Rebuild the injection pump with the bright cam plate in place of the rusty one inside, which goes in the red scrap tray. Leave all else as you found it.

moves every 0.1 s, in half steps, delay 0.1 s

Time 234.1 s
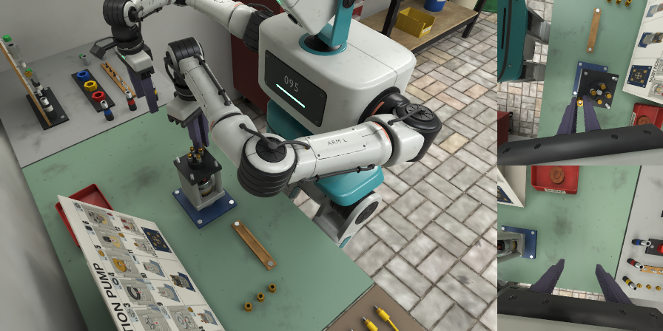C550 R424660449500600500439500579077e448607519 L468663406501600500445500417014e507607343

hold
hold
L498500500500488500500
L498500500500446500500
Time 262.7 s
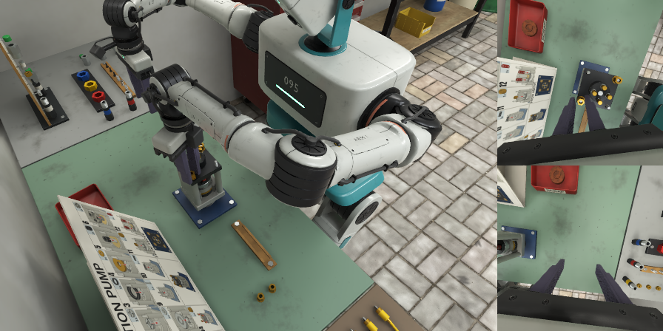C550 R424660449500600500439500579077e448607519 L464663381500600500540500592023e519593329

L500500500500384500500
L500500500500384500500e507474509
L502500500502384500500
L500500500500384500500
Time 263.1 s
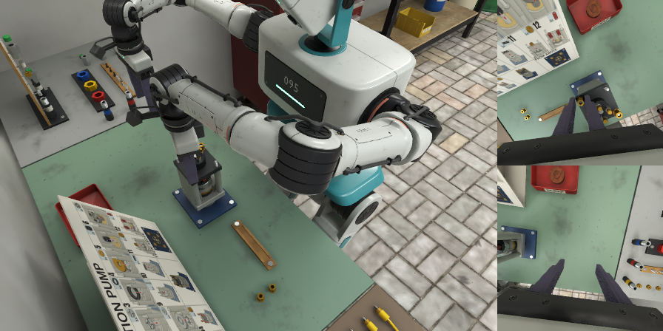C550 R424661449500600500439500579077e448608519 L464663381500600500455500589023e520588331

L500500500500384500500e506472515
L500500502500384500500
L500498500500384500500e508470515
L500498500500414500500
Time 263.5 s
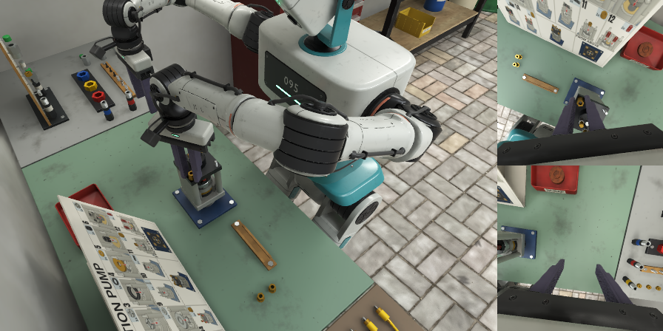C550 R424661449500600500439500579077e448608519 L464663381500600500403500523023e521582334

L500500500502462500500
hold
L500500500500500500500
L500500500
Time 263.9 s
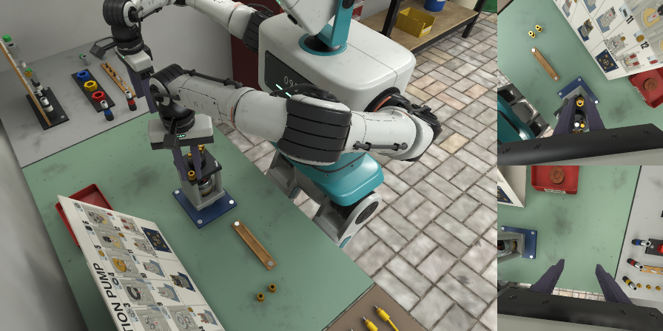C550 R424660449500600500439500579077e448607519 L464662381500600500401500484023e522580335

L500500500500500500477
hold
hold
hold
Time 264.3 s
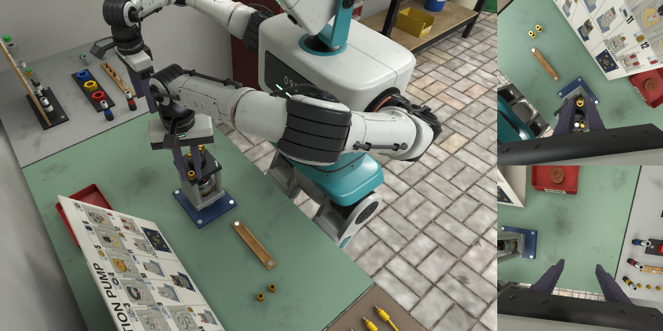C550 R424660449500600500439500579077e448607519 L464662381500600500401500484019e522580335

hold
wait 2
L500500500500530500500
L500500500500578500500e495516491
L500500500500608500500
